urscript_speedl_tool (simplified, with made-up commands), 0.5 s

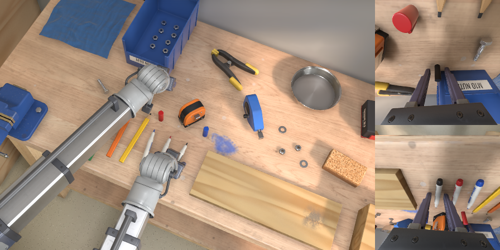R 28 1147 439, 21 88 42, -89 0 46, 31. L -6 1141 699, 15 85 50, -96 0 29, 37. Camera 1162, 5 90 44, 100 -5 0

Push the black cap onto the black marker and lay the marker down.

right: speedl(in_tool([-0.001, 0.001, 0.000, 0.00, 0.01, 0.00]), a=5)
right: rq_move(254)
left: speedl(in_tool([0.001, 0.000, 0.000, 0.00, 0.00, 0.00]), a=5)
left: rq_move(255)
